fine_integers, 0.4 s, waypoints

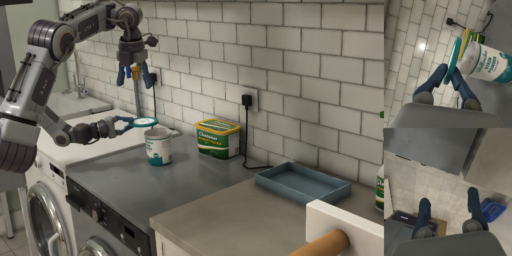R 413 -94 404, 3 10 -99, 59 -81 -7, 72. L 559 274 174, 93 -35 11, 10 -5 -99, 2. Base. Camera -148 -1273 678, 50 81 -30, 84 -55 -6
41297,-9411,40391,-29018,-9442,-889,7200,55923,27446,17386,-9625,13704,-15344,234,0,0,0

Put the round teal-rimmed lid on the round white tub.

41303,-9409,40389,-29005,-9439,-886,7200,57823,26789,14983,-9588,13699,-15360,0,20,20,-4
